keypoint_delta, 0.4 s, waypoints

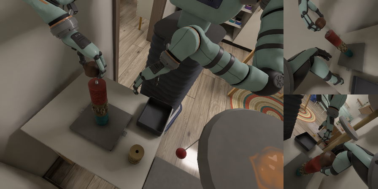R -102 325 325, 0 100 0, 90 0 -44, 44, tips 14 10 104, 17 68 106, 3 67 105. L 73 395 336, 0 100 0, 88 0 48, 70, tips 13 2 105, 18 -81 105, 4 -80 105. Base. Camera 672, 12 79 60, 99 -15 0

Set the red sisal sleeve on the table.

R392469538523501504480501493t501515498i500489499m501494499 L353447488478499532524499465t500500499i500500499m500500499 B500500500
